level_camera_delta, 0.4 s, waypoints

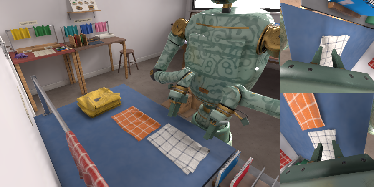R 146 537 704, -33 87 -36, 68 49 55, 31. L 278 542 542, -43 87 -22, -69 -48 -55, 31. Base. Camera 1376, -2 50 87, 100 4 0

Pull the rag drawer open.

R451503529517463523500 L500500500 B500500500
